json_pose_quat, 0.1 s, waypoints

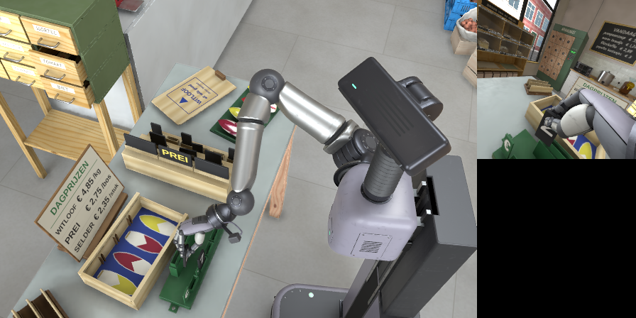R 485 78 1024, 23 48 -85, 96 2 28, 0, tips 13 31 104, 17 44 106, 3 43 104, -11 40 102. Base. Camera 294 584 2123, 6 -60 -80, -99 -11 0
{"arm": {"position": [0.485, 0.078, 1.024], "rotation": [0.078, -0.648, -0.709, -0.266], "gripper": 0.000, "thumb": [0.013, 0.031, 0.104], "index": [0.017, 0.044, 0.106], "middle": [0.003, 0.043, 0.104], "ring": [-0.011, 0.040, 0.102]}, "base": [0.000, 0.000, 0.000]}

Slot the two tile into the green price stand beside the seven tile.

{"arm": {"position": [0.478, 0.101, 0.961], "rotation": [0.089, -0.680, -0.685, -0.246], "thumb": [0.015, 0.062, 0.086], "index": [0.016, 0.020, 0.093], "middle": [0.004, 0.036, 0.100], "ring": [-0.010, 0.036, 0.100]}}
